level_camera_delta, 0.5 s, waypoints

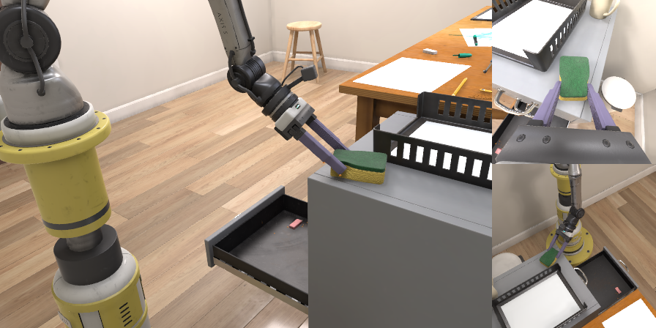R 152 378 721, 70 64 -31, -40 -1 -91, 48. Camera 1123, -3 46 89, 100 7 0

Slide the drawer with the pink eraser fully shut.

R502502499501501500532
